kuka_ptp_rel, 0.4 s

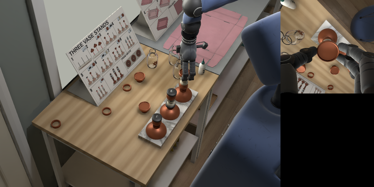R joints 113 53 -122 125 -71 4 14, 610 -312 181, 0 0 -100, -82 57 0, 48, tips 0 -36 176, 15 35 178, -15 34 178. Torso joints 767. Base. Camera -178 660 1399, 50 -45 -74, -66 -75 1

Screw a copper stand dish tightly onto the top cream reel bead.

PTP_REL {A1 -0.94, A2 0.67, A3 1.34, A4 0.08, A5 -0.69, A6 -0.13, A7 41.59}
GRIP(33.0)
